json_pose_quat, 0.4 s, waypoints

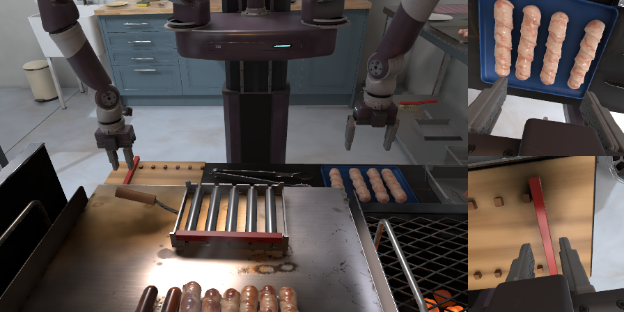R 248 -387 73, -1 0 -100, 6 -100 0, 34. L 229 310 136, 0 0 -100, 1 -100 0, 94. Base. Camera 1025 13 625, -83 -8 -55, -7 100 -3
{"right": {"position": [0.248, -0.387, 0.073], "rotation": [0.001, -1.000, -0.031, 0.004], "gripper": 0.034}, "left": {"position": [0.229, 0.310, 0.136], "rotation": [0.001, 1.000, 0.005, -0.002], "gripper": 0.094}, "base": [0.000, 0.000, 0.000]}

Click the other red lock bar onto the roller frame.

{"right": {"position": [0.228, -0.387, 0.028], "rotation": [0.003, -1.000, -0.031, 0.004]}, "left": {"position": [0.228, 0.309, 0.137]}}
